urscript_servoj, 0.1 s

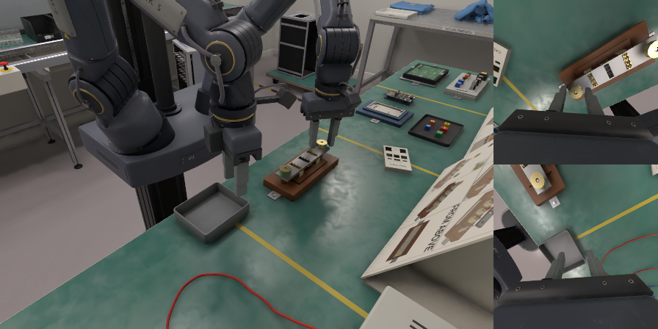R joints -20 23 -11 105 -18 57 134, 434 -174 114, 0 0 -100, 92 -40 0, 42. L joints 6 35 28 106 -43 58 -170, 436 122 61, 0 0 -100, -60 -80 0, 35. Torso joints 497. Base. Camera 741 -479 461, -55 60 -59, 74 68 0
servoj([-0.3506, 0.4027, -0.1948, 1.8259, -0.3218, 1.0011, 2.3391]) # right
rq_move(158) # right
servoj([0.1011, 0.6151, 0.4961, 1.8471, -0.7438, 1.0140, -2.9597]) # left
rq_move(173) # left
set_torso([0.497])
set_base([0.000, 0.000, 0.0000])

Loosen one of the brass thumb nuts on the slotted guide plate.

servoj([0.1009, 0.6152, 0.4958, 1.8471, -0.7438, 1.0134, -2.9578]) # left
rq_move(210) # left
